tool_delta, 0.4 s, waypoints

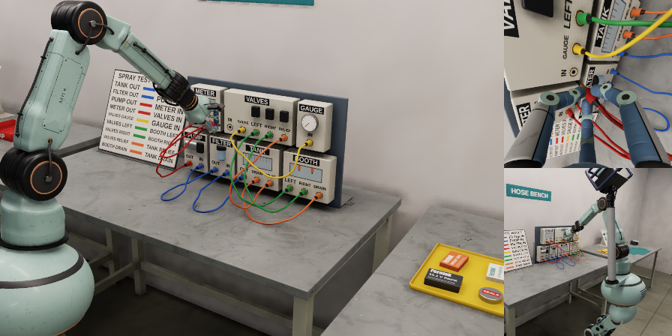R -122 490 1735, 41 63 65, -60 73 -33, 12, tips 0 -12 146, 14 6 146, -13 6 147. Base. Camera 748, 0 35 94, 100 -1 0

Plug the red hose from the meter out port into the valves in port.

R499493539501487483488t500501500i489499495m511497495 B500500500
